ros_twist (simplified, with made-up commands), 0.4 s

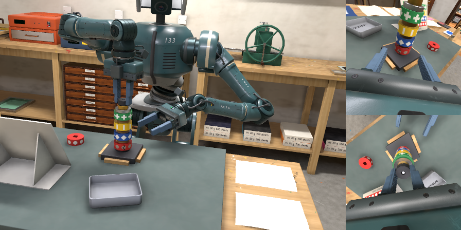R 524 -4 210, 0 0 -100, 27 96 0, 30. L 459 62 101, 69 -67 -26, -70 -71 -1, 72. Base. Camera 1483 294 546, -93 -14 -35, -17 98 6

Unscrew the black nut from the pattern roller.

right_twist: {linear: {x: -0.001, y: 0.000, z: 0.001}, angular: {x: -0.02, y: 0.01, z: 1.71}}
right_gripper: {position: 0.000}
left_twist: {linear: {x: 0.000, y: 0.000, z: 0.000}, angular: {x: 0.00, y: 0.00, z: 0.00}}
left_gripper: {position: 0.072}
cmd_vel: {linear: {x: 0.000, y: 0.000}, angular: {z: 0.000}}
